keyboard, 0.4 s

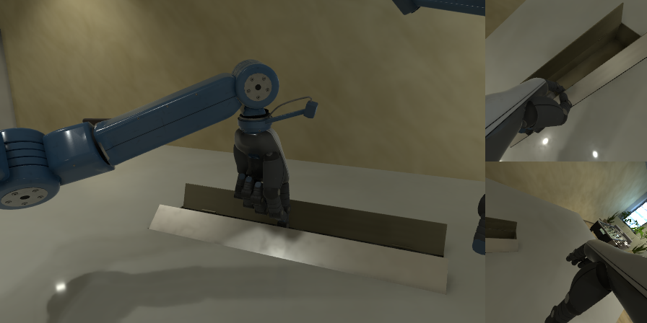R 291 160 341, 0 100 0, 94 0 35, 136, tips 21 -15 175, 30 148 177, 6 149 178, -18 150 173, -40 147 146. L 32 337 698, -21 85 -48, -35 -52 -78, 0, tips 47 -110 134, 41 -160 171, 7 -57 91, -14 -54 84, -31 -53 78. Camera 407, 0 28 96, 100 1 0

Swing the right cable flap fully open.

R> s1 L> a14 r18 s32 index 0 3 0
